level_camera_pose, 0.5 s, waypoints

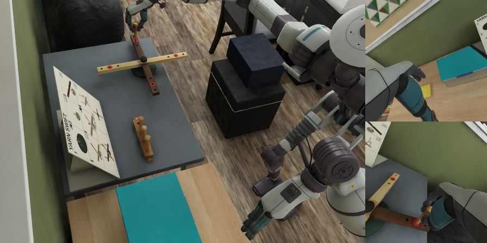R -156 1076 1440, -6 100 -4, -99 -6 -9, 3, tips 22 46 153, 34 73 155, 9 65 154. L 297 864 366, 0 100 0, 82 0 57, 119, tips 22 14 152, 30 -130 154, 6 -130 154. Base. Camera 1210, 6 78 62, 100 -8 0
R461769610494600496401494491003t500500500i500500500m500500500 L574716341500600500582500557119t500500500i500500500m500500500 B500500500

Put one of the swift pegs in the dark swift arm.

R461770610494600496401494491000t502509498i498491497m500501501
